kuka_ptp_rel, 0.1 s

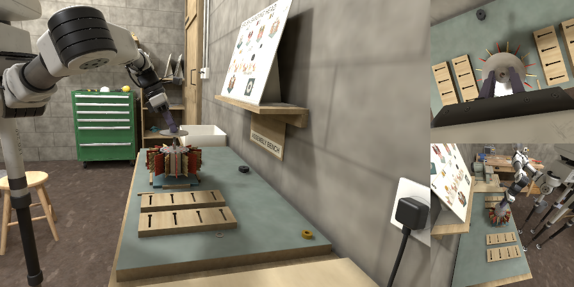R joints 51 109 -79 136 -96 83 90, 639 114 214, 45 -1 -89, -2 -100 0, 29. Torso joints 616. Base. Camera 632 -762 377, 17 96 -24, 99 -16 3

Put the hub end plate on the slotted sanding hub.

PTP_REL {A1 -0.07, A2 -0.10, A3 -0.39, A4 0.08, A5 -0.57, A6 -0.19, A7 0.20}
GRIP(0.0)
